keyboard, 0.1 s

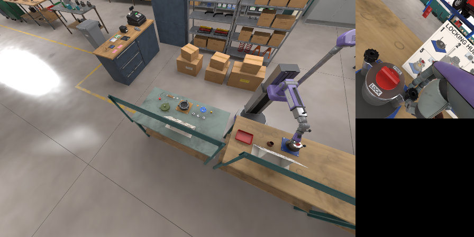R 1246 1482 427, 1 100 1, -31 1 -95, 21, tips 15 29 121, 24 64 123, 6 65 122, -8 28 66, -16 31 57. Base. Camera 1626, -8 88 47, 100 9 0

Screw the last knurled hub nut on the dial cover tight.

> e12 x15
